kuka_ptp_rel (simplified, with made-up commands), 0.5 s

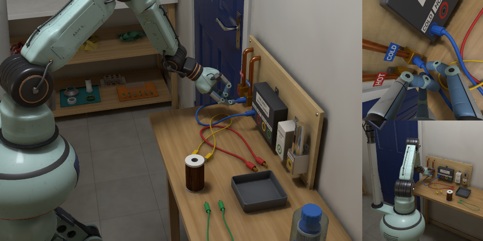R joints -16 42 105 59 -36 142, 633 65 87, 73 -29 -62, -62 8 -78, 24, tips 0 25 111, 15 9 147, -15 9 147. Torso joints 277. Base. Camera -28 -1247 920, 28 80 -53, 93 -35 -3

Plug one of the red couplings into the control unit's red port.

PTP_REL {A1 2.36, A2 -3.37, A3 0.41, A4 16.88, A5 -4.74, A6 -5.18}
GRIP(23.8)
